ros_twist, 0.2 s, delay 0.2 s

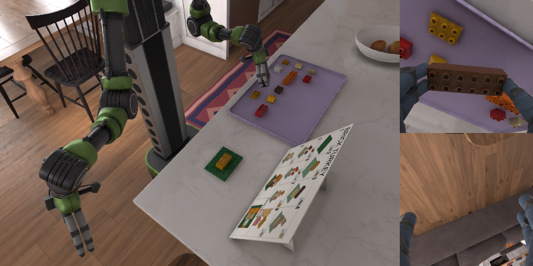R 386 -744 184, 27 -40 -88, 94 -6 32, 126, tips 0 -75 146, 12 74 147, -12 74 147. L 425 214 75, 40 0 -92, -38 91 -17, 89, tips 0 53 145, 12 -53 147, -12 -53 147. Base. Camera 827 -681 872, -43 45 -78, 78 63 -7

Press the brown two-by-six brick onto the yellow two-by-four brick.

right_twist: {linear: {x: 0.002, y: 0.001, z: 0.000}, angular: {x: 0.00, y: 0.00, z: 0.00}}
right_gripper: {position: 0.126}
right_thumb: {thumb_x: 0.000, thumb_y: 0.000, thumb_z: 0.000}
right_index: {index_x: 0.000, index_y: 0.000, index_z: 0.000}
right_middle: {middle_x: 0.000, middle_y: 0.000, middle_z: 0.000}
left_twist: {linear: {x: 0.038, y: -0.182, z: 0.012}, angular: {x: -0.97, y: -0.20, z: 0.78}}
left_gripper: {position: 0.074}
left_thumb: {thumb_x: 0.000, thumb_y: 0.000, thumb_z: 0.000}
left_index: {index_x: 0.000, index_y: 0.000, index_z: 0.000}
left_middle: {middle_x: 0.000, middle_y: 0.000, middle_z: 0.000}
cmd_vel: {linear: {x: 0.000, y: 0.000}, angular: {z: 0.00}}
